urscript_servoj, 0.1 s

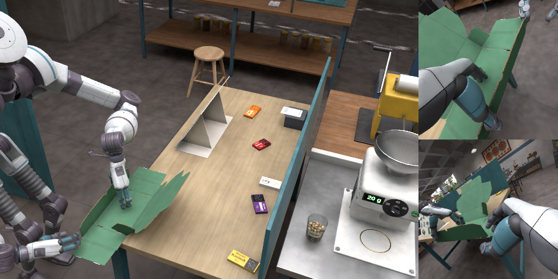R joints 11 14 24 115 89 -70 -2, 516 -256 821, 6 91 -42, 98 2 18, 42, tips 22 27 153, 29 89 155, 6 89 154. L joints 73 39 -63 121 47 -84 31, 568 35 821, -19 16 -97, -76 60 25, 118, tips 22 8 152, 30 -130 153, 6 -130 155. Torso joints 441. Base. Camera 1396 -1085 2135, -27 75 -60, 93 36 3
servoj([0.1954, 0.2428, 0.4208, 2.0156, 1.5527, -1.2154, -0.0390]) # right
rq_move(166) # right
set_thumb([0.022, 0.027, 0.153]) # right
set_index([0.029, 0.089, 0.155]) # right
set_middle([0.006, 0.089, 0.154]) # right
servoj([1.2715, 0.6752, -1.0994, 2.1172, 0.8228, -1.4695, 0.5454]) # left
rq_move(3) # left
set_thumb([0.022, 0.008, 0.152]) # left
set_index([0.030, -0.130, 0.153]) # left
set_middle([0.006, -0.130, 0.155]) # left
set_torso([0.441])
set_base([0.000, 0.000, 0.0000])

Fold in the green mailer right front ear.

servoj([0.1014, 0.2181, 0.4258, 2.0639, 1.6200, -1.1771, -0.1402]) # right
rq_move(165) # right
set_thumb([0.021, 0.027, 0.153]) # right
servoj([1.2760, 0.6636, -1.1080, 2.0893, 0.8416, -1.4911, 0.5414]) # left
rq_move(0) # left
set_thumb([0.022, 0.007, 0.153]) # left
set_middle([0.004, -0.138, 0.154]) # left
set_base([0.000, 0.000, 0.0003])
